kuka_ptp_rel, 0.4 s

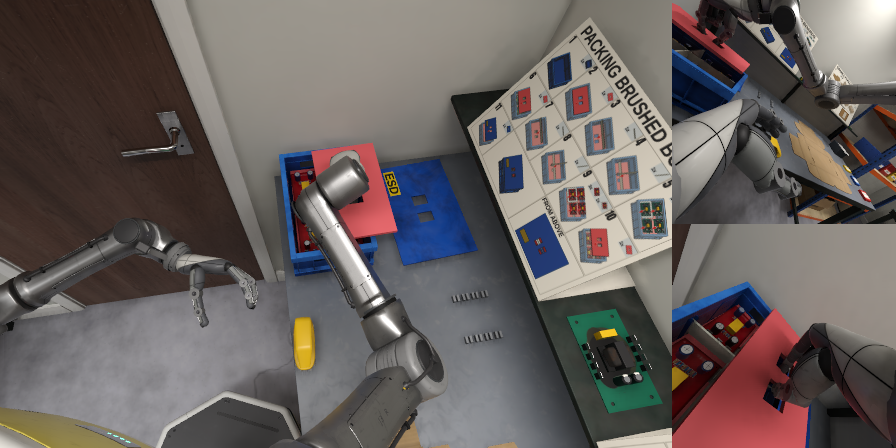R joints 34 29 -37 94 17 -70 18, 724 -196 953, 14 -24 -96, 91 42 3, 10, tips 16 32 134, 16 67 136, 7 49 68, -12 46 60. L joints 16 30 -38 106 108 -62 7, 370 -23 951, -78 -59 -21, -60 80 0, 81, tips 11 -3 134, 25 -99 136, 6 -100 136, -11 -100 132. Torso joints 854. Base. Camera 187 -297 1766, 47 12 -88, 25 -97 0

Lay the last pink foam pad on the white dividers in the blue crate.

R: PTP_REL {A1 -0.64, A2 -4.88, A3 -2.90, A4 1.16, A5 -5.91, A6 -3.26, A7 4.21}
R: GRIP(0.0)
L: GRIP(81.0)
